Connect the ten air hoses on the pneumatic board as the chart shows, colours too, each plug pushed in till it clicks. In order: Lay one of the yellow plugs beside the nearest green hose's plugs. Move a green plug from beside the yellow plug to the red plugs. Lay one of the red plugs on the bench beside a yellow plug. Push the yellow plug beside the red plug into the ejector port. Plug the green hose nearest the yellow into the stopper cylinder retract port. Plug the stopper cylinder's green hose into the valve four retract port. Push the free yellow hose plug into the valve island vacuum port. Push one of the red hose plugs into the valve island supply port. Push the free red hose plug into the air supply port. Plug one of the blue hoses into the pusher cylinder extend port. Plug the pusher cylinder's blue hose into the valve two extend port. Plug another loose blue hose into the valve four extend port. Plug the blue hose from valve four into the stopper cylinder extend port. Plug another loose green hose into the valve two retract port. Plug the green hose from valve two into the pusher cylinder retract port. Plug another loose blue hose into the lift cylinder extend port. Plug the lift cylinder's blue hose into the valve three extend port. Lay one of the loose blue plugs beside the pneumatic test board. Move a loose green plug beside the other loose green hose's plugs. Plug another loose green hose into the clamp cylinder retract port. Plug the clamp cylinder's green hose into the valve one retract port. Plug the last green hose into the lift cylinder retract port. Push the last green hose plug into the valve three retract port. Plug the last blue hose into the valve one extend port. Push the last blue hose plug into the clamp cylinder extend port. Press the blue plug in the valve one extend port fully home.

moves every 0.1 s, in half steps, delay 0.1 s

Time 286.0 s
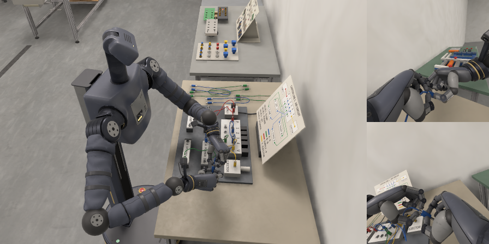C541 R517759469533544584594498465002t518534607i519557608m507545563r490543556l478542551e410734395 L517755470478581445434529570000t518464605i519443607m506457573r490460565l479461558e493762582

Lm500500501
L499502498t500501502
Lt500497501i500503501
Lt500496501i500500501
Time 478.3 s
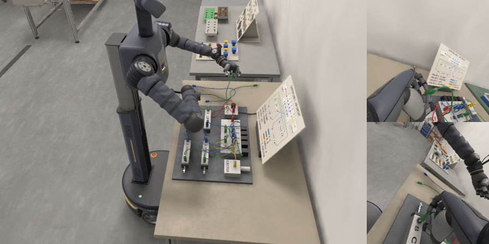C541 R495790622505600506525493597000t517538603i518559608m507545563r490542556l478541551e497732516 L557759647493535407400495506002t518466606i519442608m507455562r490458556l478459551e467736732

R500492497
R502484499
R500478500
R500478500t500505498i501495497r500501499
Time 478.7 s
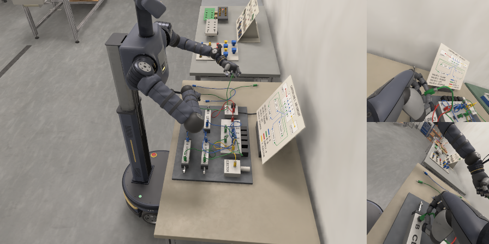C541 R495789621505600505525493596000t518537605i519555608m507545563r490542556l478542551e497731516 L557759647493535407400495506002t518466606i519442608m507455562r490458556l478459551e467736732

R500482500
hold
hold
R497500500
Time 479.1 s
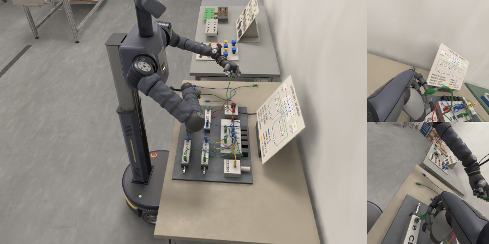C541 R495785621505600506526493596000t518537606i519555608m507545563r490543556l478542551e498729516 L557759647493535407400495506002t518466606i519442608m507455562r490458556l478459551e467736732

hold
hold
hold
hold
R501508502497500500500
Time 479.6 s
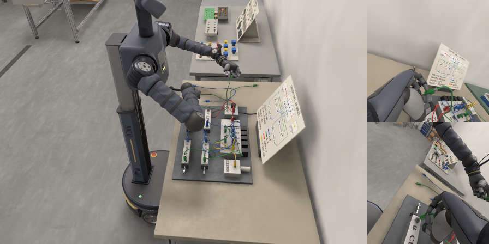C541 R495785621505600506525493596000t518537606i519555608m507545563r490543556l478541551e498730516 L557759647493535407400495506002t518466606i519442608m507455562r490458556l478459551e467736732

R503514500494500499500
R500514500
R500512500
R500512500498500501500
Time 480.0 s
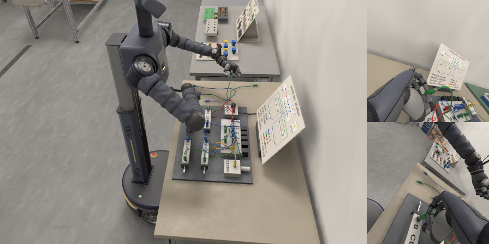C541 R495788621505600503525496597000t518537606i519555608m507545563r490543556l478542551e498730517 L557759647493535407400495506002t518466606i519442608m507455562r490458556l478459551e467736732

R500510500
R500512500
R499514498t501506497i501494497e500502500
R500512497
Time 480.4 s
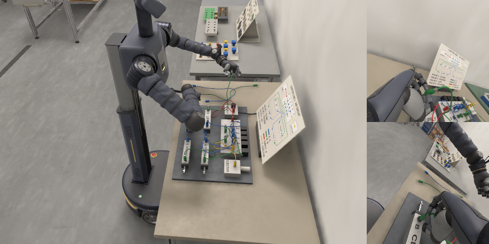C541 R495790621505600503525496597000t517537605i519556607m507545563r490543556l478542551e498731517 L557759647493535407400495506002t518466606i519442608m507455562r490458556l478459551e467736732

hold
hold
hold
R500512497
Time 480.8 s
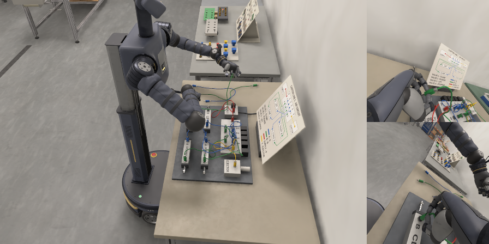C541 R495790621505600503525496597000t518537605i519556607m507545563r490543556l478542551e498731518 L557759647493535407400495506002t518466606i519442608m507455562r490458556l478459551e467736732

R502518496
R501524494
R500526493
R501528492
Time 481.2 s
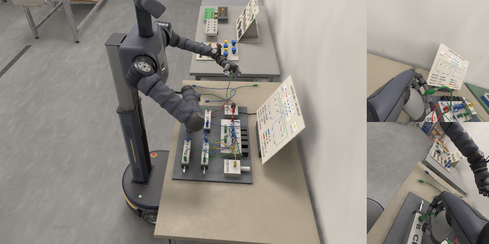C541 R495791621505600503525496597000t518537604i519556606m507545563r490543556l478542551e498731517 L557759647493535407400495506002t518466606i519442608m507455562r490458556l478459551e467736732

R502526493 Lt500493497i501508495r500499500
R500526493
R498526491
R500526493
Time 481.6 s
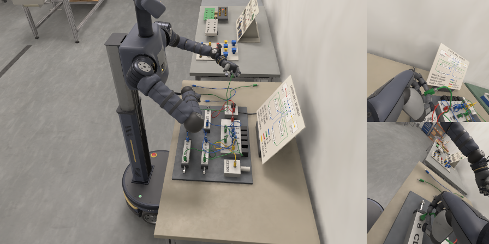C541 R495792621505600504525495597000t518537604i519556605m507545563r490543556l478542551e497732517 L557759647493535407400495506002t518466606i519442608m507455562r490457556l478459551e467736732

R501526494
hold
R502526496
R500526497
R500524497
R499516498
R499506498
